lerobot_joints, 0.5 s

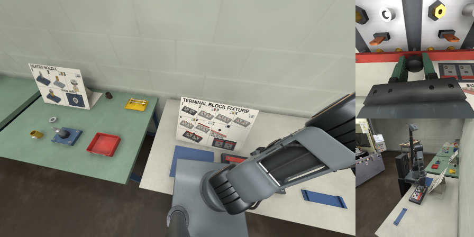R joints 55 21 141 0 18 121, 221 -231 90, 0 0 -100, -6 100 0, 35. Torso joints 593. Base. Camera 12 175 759, 55 6 -83, 10 -99 0
{"j1.pos": 55.4, "j2.pos": 20.6, "j3.pos": 141.4, "j4.pos": -0.2, "j5.pos": 18.1, "j6.pos": 121.2, "grip.pos": 37, "t1.pos": 593.5, "forward.pos": 0.0, "left.pos": 0.0, "turn_left.pos": 0.0}

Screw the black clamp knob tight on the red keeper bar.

{"j1.pos": 55.9, "j2.pos": 20.7, "j3.pos": 141.3, "j4.pos": -0.8, "j5.pos": 17.7, "j6.pos": 166.5, "grip.pos": 0, "t1.pos": 593.5, "forward.pos": -0.2, "left.pos": 0.0, "turn_left.pos": -0.1}
